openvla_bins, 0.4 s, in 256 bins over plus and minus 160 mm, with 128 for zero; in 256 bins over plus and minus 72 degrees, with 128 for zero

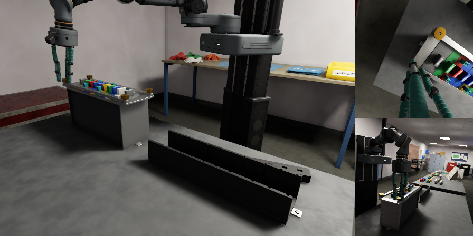R -475 -169 961, -15 92 36, 81 -10 58, 32. Base. Camera 408, 2 -93 -36

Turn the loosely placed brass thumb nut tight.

128 129 128 141 50 97 63 128 128 128
